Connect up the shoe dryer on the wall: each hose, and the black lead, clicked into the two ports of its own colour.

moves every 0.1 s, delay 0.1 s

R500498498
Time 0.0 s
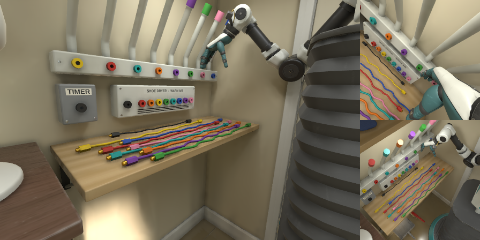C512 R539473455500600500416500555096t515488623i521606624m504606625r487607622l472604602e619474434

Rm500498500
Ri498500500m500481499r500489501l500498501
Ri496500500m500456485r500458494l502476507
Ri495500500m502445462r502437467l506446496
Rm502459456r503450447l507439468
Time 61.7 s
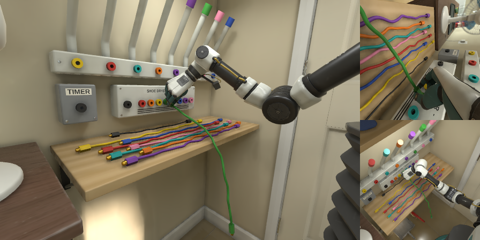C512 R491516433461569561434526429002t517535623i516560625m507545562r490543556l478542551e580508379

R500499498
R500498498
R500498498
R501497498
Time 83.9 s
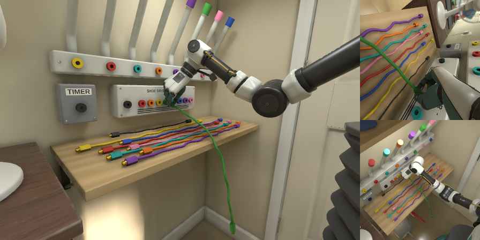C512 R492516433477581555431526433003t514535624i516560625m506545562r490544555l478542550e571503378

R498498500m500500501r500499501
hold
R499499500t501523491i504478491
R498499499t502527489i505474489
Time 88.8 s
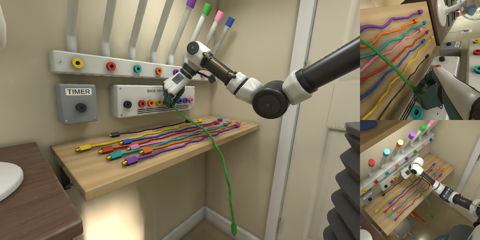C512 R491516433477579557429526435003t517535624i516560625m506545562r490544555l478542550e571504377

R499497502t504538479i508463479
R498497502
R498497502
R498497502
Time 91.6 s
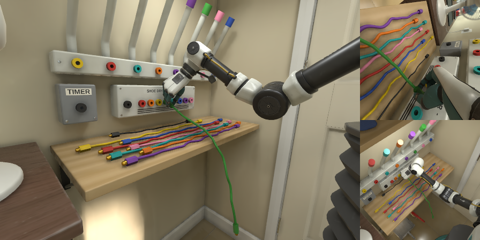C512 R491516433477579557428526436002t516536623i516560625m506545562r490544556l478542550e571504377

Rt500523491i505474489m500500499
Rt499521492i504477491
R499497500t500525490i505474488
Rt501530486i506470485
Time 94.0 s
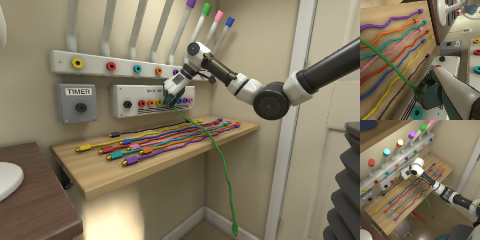C512 R491517433477578558428526436002t515535623i516560625m507545562r490544555l478542550e571504377

R498499500
R499498500
R498498501
hold
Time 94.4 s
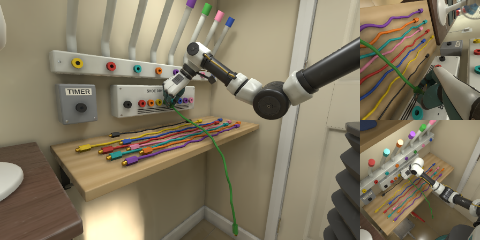C512 R491517433477579558428526436002t516535623i516560625m507545562r490544555l478542550e571504377

R498498501
R498497501501500501500
R498497501501501501500
R498497501501501502500
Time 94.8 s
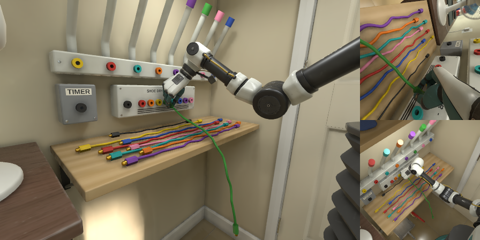C512 R491517433477578558428526436002t517535623i516560625m507545562r490544555l478542550e571504377

R498497500501502502500
hold
R498497500501501501500
hold
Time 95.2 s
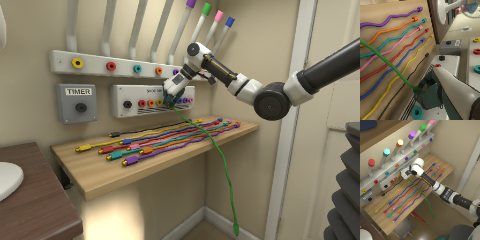C512 R491517433477578559426526438002t517535623i516560625m507545562r490544555l478542550e571505376

R499497501
hold
hold
R499497500
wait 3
R500498500
hold
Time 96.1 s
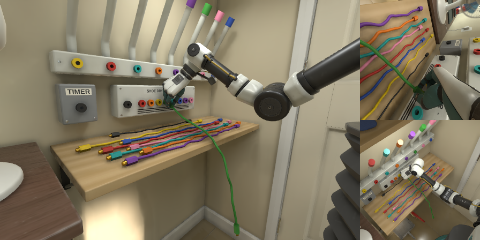C512 R491517433477577559426526438002t517535623i516560625m507545562r490544555l478542550e572505376

R500497499
R500497497
R500498498
R500498498
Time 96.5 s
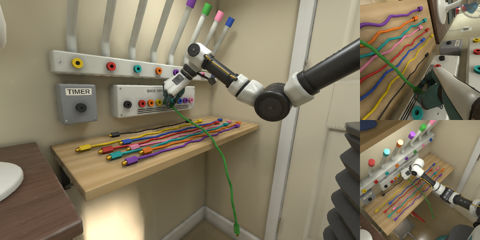C512 R491517433477577559426526438002t516535623i516560625m507545562r490544555l478542550e572506376

R501497498
R500497499
R499498499
R499499500t502531485i506468483
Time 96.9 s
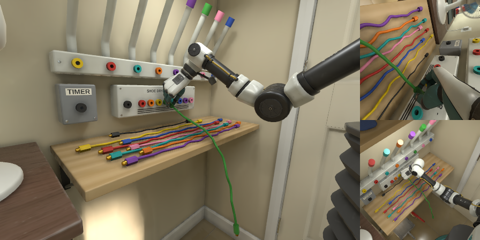C512 R491517433477577559426526438002t516535623i516560625m507545562r490544555l478542550e572505376

Rt502530486i506468484
R499498500t503534483i507465481
Rt504537480i508462478
R498498500
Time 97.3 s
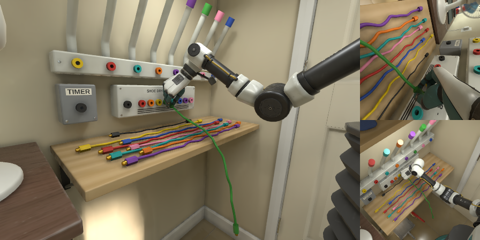C512 R491517433477577559426526438002t516535624i516560625m507545562r490544555l478542550e572505376

Rt503537480
R500497500
R502497500
hold
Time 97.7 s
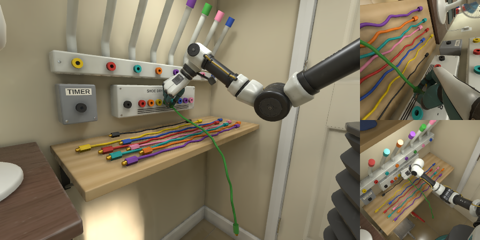C512 R491517433477577559426526438002t516535623i516560625m507545562r490544555l478542550e572505376

hold
R502499499
R502499500
R501498501
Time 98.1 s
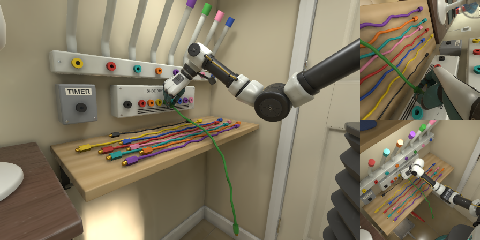C512 R491517433477577559426526438002t515535623i516560625m507545562r490544555l478542550e573506376

R500498501t503531485i506468483
R499498501t503530486i506468484
Rt504534483i507465481
Rt505537480i507462477
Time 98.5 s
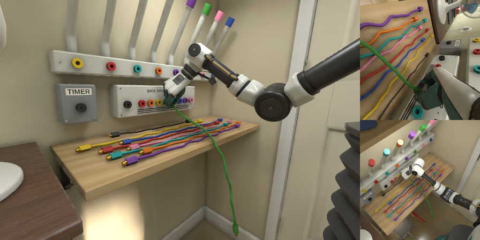C512 R491517434477577559426526438002t515535623i516560625m507545563r490544555l478542550e572505377

R499499499i507462478
hold
hold
hold
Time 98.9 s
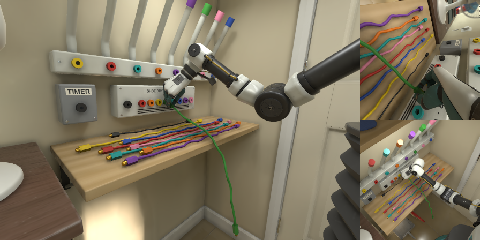C512 R491517433477577559426526438002t515535623i516560625m507545563r490544555l478542550e572505376

hold
R502498497
R503499495
R505499494
R505500494t505534482i507465480
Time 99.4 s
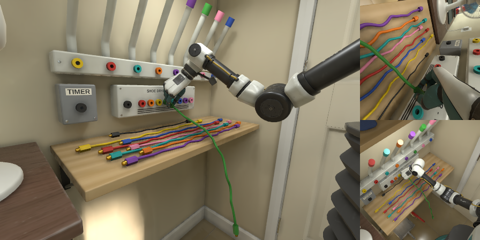C512 R492517432477577559426526438002t515535623i516560625m507545563r490544555l478542550e573506376

Rt504527488i505471486m500500499
R502498497t503520493i503479492
R501497498t503517494i503481493
Ri503482493
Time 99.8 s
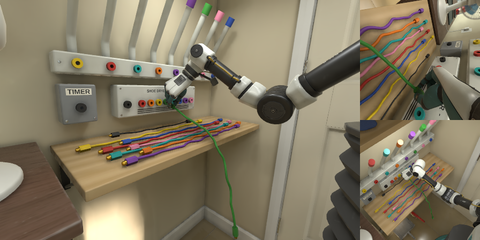C512 R493517432477577559426526438003t515534624i515560625m507545562r490544555l478542550e574507376

Rm500500501
hold
hold
hold
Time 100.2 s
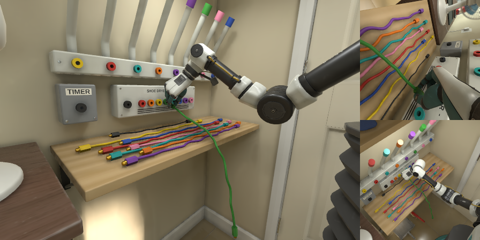C512 R493517432477577559426526438003t515534624i516560625m507545562r490544555l478542550e574507376

hold
hold
hold
R499496499
R498495500
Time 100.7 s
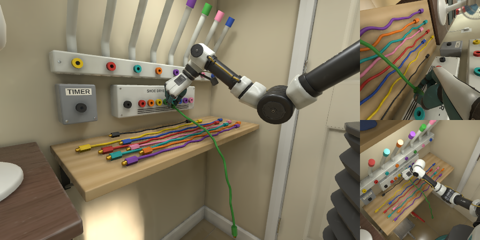C512 R493517432477577559426526438003t516534624i516560625m507545562r490544555l478542550e574507376

R496494502
R495496503
R495497503
R496498502
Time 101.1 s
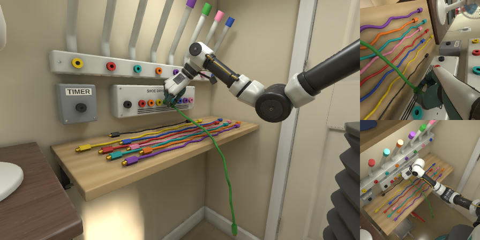C512 R491516433477577559426526438003t516534624i516560625m507545562r490544555l478542550e572505376

hold
Rt502523491i504478491
Rt502527489i505475489r500500501
Rt503530486i506471486
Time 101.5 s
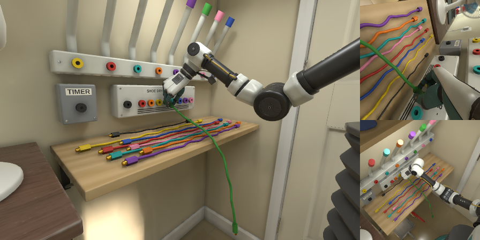C512 R491516433477578559426526438003t517534624i516560625m507545562r490544555l478542550e571505376

Rt503534484i507468483
Rt504537481i508464480
Rt504538479i508463478
hold
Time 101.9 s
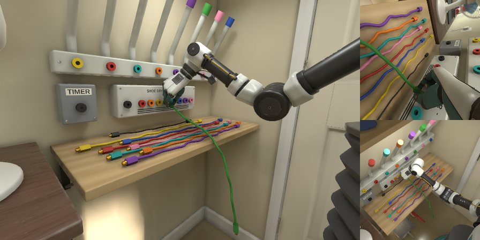C512 R491516433477578559426526438002t517535624i516560625m507545562r490544556l478542550e571505376

hold
hold
hold
hold
R500495500t502533484i507466482
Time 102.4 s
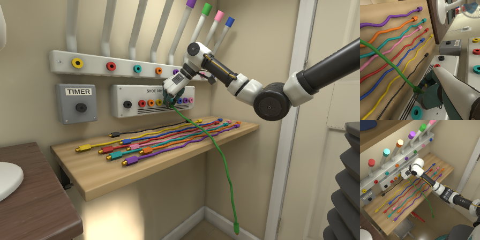C512 R491516433477578559426526438002t517535624i516560625m507545562r490544556l478542550e571505376

R500494500t501530486i506469484
R499492500t501528487i505471486
R499491500t501526489i505473488
R499490501t500525489i504474488
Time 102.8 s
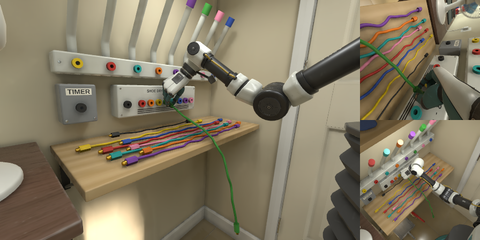C512 R491515433477578559426526437003t518535624i517560626m507545563r490544556l478542550e571504376

R499490501t500524490i504474489
R499490501t500523490i504475489
Rt499523491
hold
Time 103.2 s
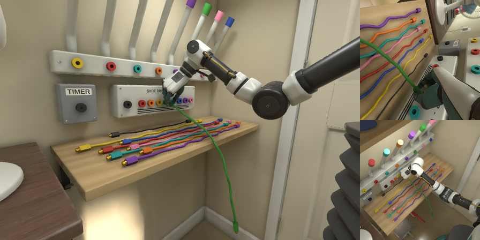C512 R490515433478578558427526437003t518535624i515561626m507545563r490544556l478542550e570504376

Rt499522491
Ri505476490
hold
hold
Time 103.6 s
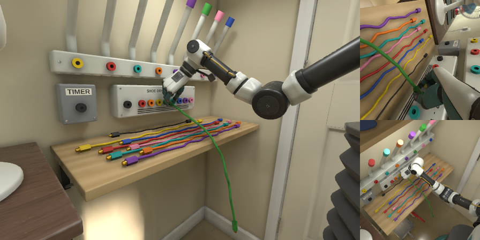C512 R490515433478578558427526437003t518535624i515561626m507545563r490544556l478542550e570504376

hold
hold
hold
Rt498522491
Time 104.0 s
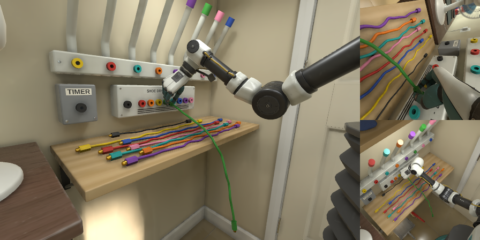C512 R490515433478578558427526437003t518535624i515561626m507545563r490544556l478542550e570504376

hold
hold
R499493503499499499500
R498493504497497496500
R498493504495496494500
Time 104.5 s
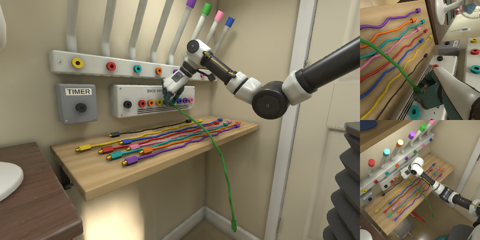C512 R491515433479580556428526435003t518535624i516561626m507545563r490544556l478542550e569502377

R498493504495495493500
R498494504495496494500
R497494503495496495500
R498495502497498497500t497521491
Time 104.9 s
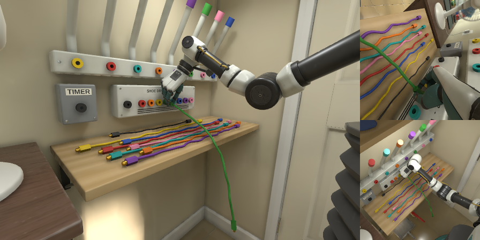C512 R490515434483585549434527430003t518535624i516561626m507545563r490544556l478542550e563495378

hold
hold
hold
hold
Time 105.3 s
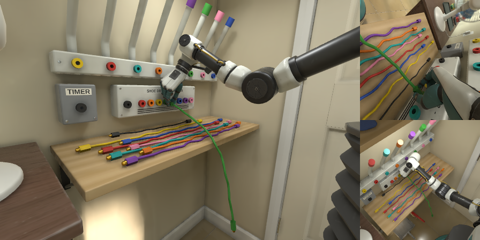C512 R490515434484587547436527428003t518535624i516561626m507545563r490544556l478542550e562493379

R499495501501499502500t496519493i504478491
R499494501502497503500t495518493i503479491
R500495500505496507500t495517494i501480492
R501497498509495510500i499482493
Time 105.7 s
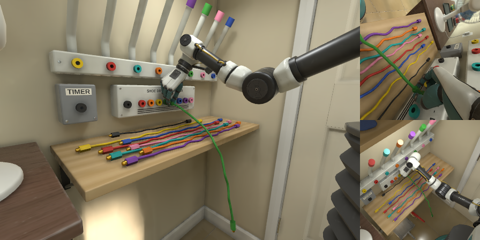C512 R490514434481586548437526427003t518534624i516560625m507545563r490544556l478542550e564495379

R501496499511495514500t495517494
R501496499511494514500t496516494
R501497499511494514500
R501497498512495514500i501483493
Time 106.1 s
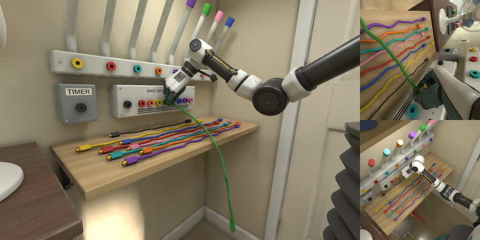C512 R491514434463573558438526426003t517534624i517560626m507545563r490544556l478542550e574503380

R501497498512495514500
R501497498511495514500
R501497499511495514500i502483494
R501497499511495514500
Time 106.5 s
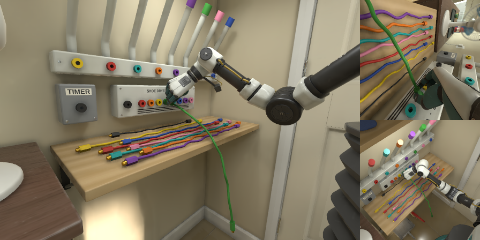C512 R491515434449557564438526426004t516534624i516560625m507545563r490544556l478542550e586510380

R501497498511495514500
R500496498510495513500
R500496499508497510500
hold
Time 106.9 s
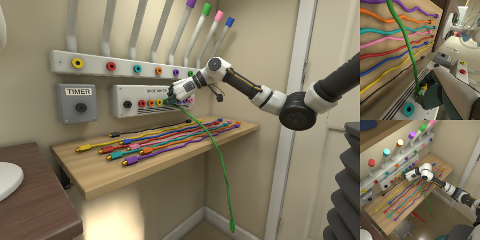C512 R491514434439543567438526426003t515534624i515560625m507545563r490544556l478542550e596513380

hold
hold
R497494502497499496500t500520493i504479492l500499501
R495492505493498493500t502530487i506469485m500500501r500499500
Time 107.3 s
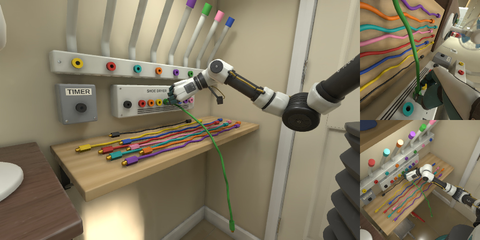C512 R491514434440545566439526425003t515534624i517560625m507545563r490544556l478542551e596513380

R493491507492498492500t503533484i507466482
R492493508495499495500t502533484
hold
R493496506500500500500t503532484m500500499
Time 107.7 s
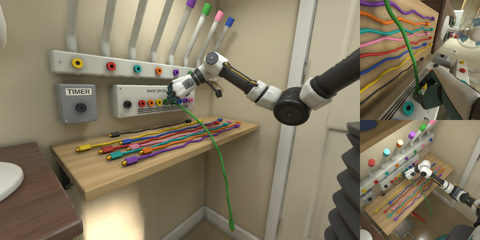C512 R490514434442554561441525423002t517536623i516561625m507545563r490543556l478541551e589509382

R494496506
hold
hold
hold
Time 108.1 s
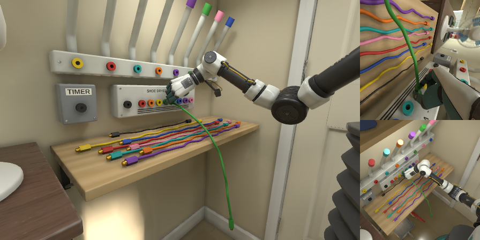C512 R489513435442554561442524422002t518536623i515561625m507545562r490543556l478541551e588508382

hold
hold
hold
R496497505501498500500
R495496506500497500500
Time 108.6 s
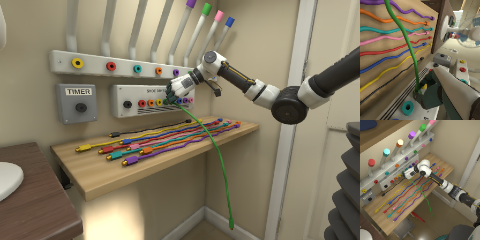C512 R489513435442554561442524422002t518536623i515561625m507545562r490543556l478541551e588508382

R494497507500497500500
R494497508500498500500
hold
hold
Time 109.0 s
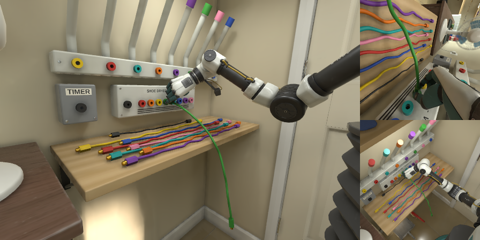C512 R489513435440556557446524420001t519537623i515561625m507545562r490543556l478541551e587506383

R494498507
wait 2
R497499503
R499499500
R501499498
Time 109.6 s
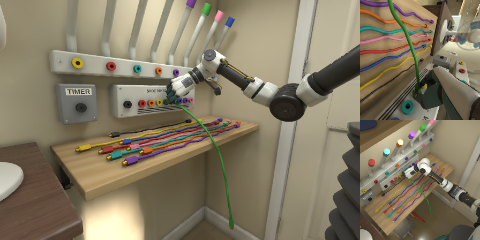C512 R490513435440555558446524420001t519537623i515561626m507545562r490543556l478541551e588507383

R502499497
R502499497
R502499497
hold
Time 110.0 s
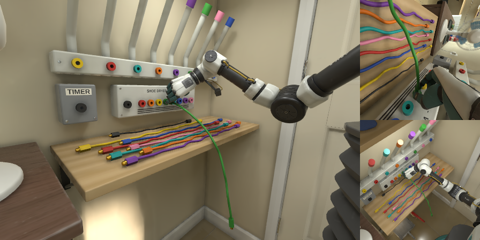C512 R490513435440555558445524420002t518536623i515561626m507545562r490543556l478541551e589507383

hold
hold
R503498497
R503498496t502532484r499501499
hold
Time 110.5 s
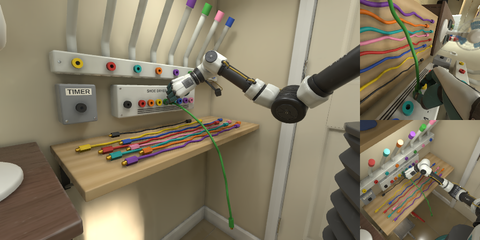C512 R490513435440555558445524420002t518536623i515561626m507545562r490543556l478541551e590507383

R503498496
hold
hold
R502498497t501517493i503481493
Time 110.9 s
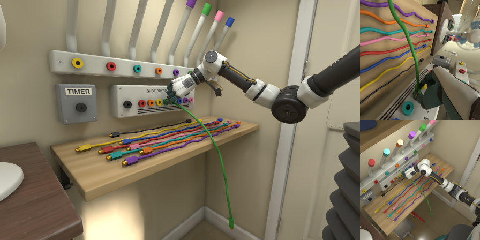C512 R490513435440555558445524420002t518536623i515561626m507545562r489544556l478541551e590507383

R501497498t500501500i500499500
Rt500498500i500502500
Rt500496500i500504500
R504494494t500496499i500504499
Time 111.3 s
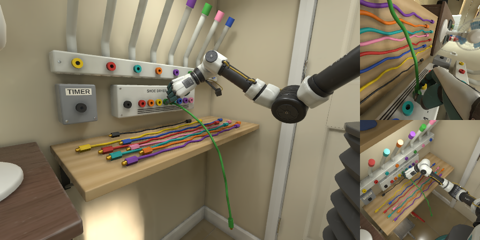C512 R490513435440555558445524420006t518533624i515564626m507545562r489544556l478541551e590507383

R508490490500501500500t500497500
R517483483500506501500t499497501i500501500m500499504r500498503l500500502
R526479479500512501500t498498501i500499500m500498507r500499503l500499503
R534481481500518502500m500499509r500498506l501497504
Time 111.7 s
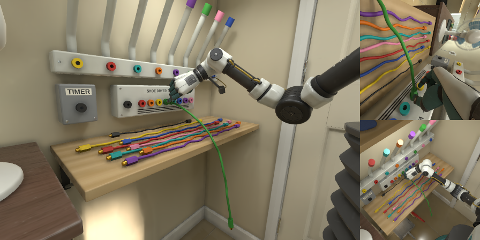C512 R497508429445554564438524426011t516529624i515566625m507543568r490542559l477541553e597509384

R537487489499521502500t499499500r500499504l501498505
R536494497499522503500t499499500m500500505l501500503
R533497503499522503500r500500502l501500503
R531500505499522503500r500500502
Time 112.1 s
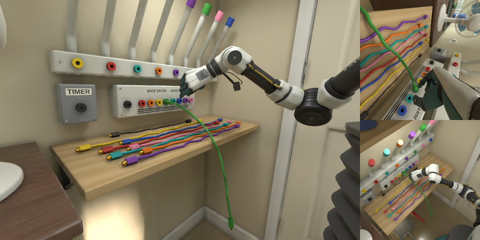C512 R511506429463554576419521446011t515528624i515566625m507543574r490541563l479539558e612509385

R529500507499522503500
R528502508500522502500r500500502l500500502
R527503509500522502500l500500501
R526505510499522502500
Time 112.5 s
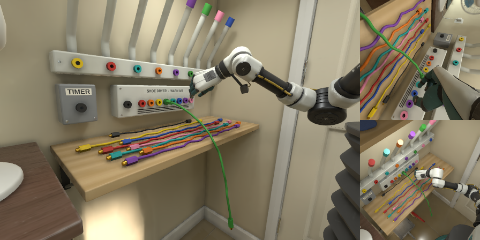C512 R522507432484553583406517470011t515528624i515566625m507543574r490541565l478539559e620509384

R524506511499522503500r500499501
R523508511499522502500
R522510511500523502500
R522511512500523502500
